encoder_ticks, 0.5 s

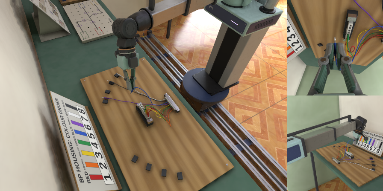R joints -14 92 191 187 22 -79 -84, 893 294 160, 13 42 -90, -98 -7 -17, 5. Torso joints 658. Camera 1098 769 747, -30 -54 -78, -88 47 1
1892,3094,191,187,2302,1151,1088,5,658

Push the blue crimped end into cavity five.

1897,3020,194,190,2501,1159,1107,0,658
